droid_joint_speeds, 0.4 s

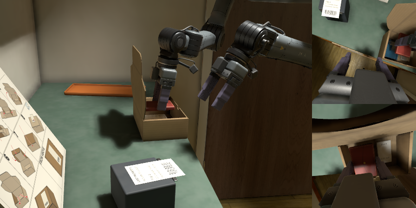R joints 22 -8 -44 77 29 -93 26, 500 30 902, 17 -3 -99, -19 -98 0, 67. L joints -16 -1 -13 127 39 -76 -34, 421 212 961, 53 -3 -85, -7 -100 -1, 77. Torso joints 538. Base. Camera 892 935 1242, -37 -87 -33, -92 38 2

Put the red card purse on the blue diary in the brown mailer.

[-0.09, -0.08, 0.15, -0.34, -0.31, 0.39, 0.18, 0.40, 0.00, 0.00, 0.00, 0.00, 0.00, 0.00, 0.00, 0.19, 0.000, 0.000, 0.000, 0.000]
